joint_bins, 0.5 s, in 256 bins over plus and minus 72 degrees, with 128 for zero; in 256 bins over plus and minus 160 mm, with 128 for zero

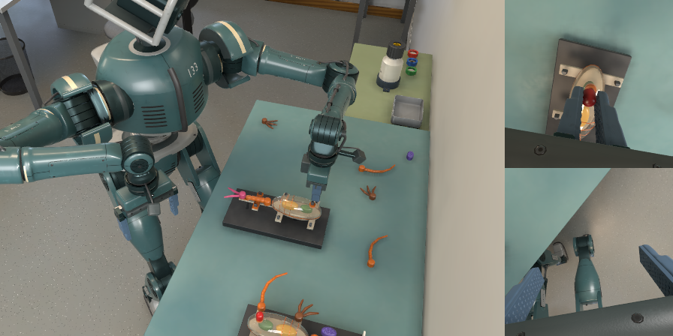R joints 126 55 -115 131 -72 82 -110, 329 -202 168, 0 -1 -100, 0 -100 1, 110. L joints 82 40 -73 98 85 -102 93, 476 180 136, 0 0 -100, 59 -81 0, 15. Torso joints 357. Base. Camera 1000 -435 1014, -56 44 -71, 61 79 1

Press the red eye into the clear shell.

128 128 128 128 128 128 128 255 126 127 127 129 127 129 130 16 128 128 128 128
